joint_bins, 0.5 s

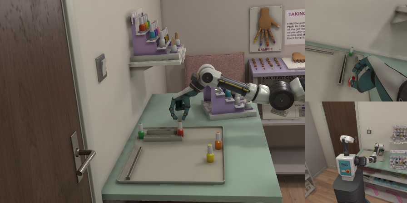R joints 64 14 56 12 -72 26, 739 -350 96, 16 31 -94, 89 -46 0, 22, tips 15 28 125, 24 65 126, 6 66 126, -10 40 66, -21 40 59. Torso joints 248. Base. Camera 832 1219 691, 1 -95 -31, -100 2 -8

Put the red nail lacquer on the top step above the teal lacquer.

123 127 122 127 138 127 26 128 133 128 128 122 128 128 122 128 128 128 128 128 128 128 128 128 128 128
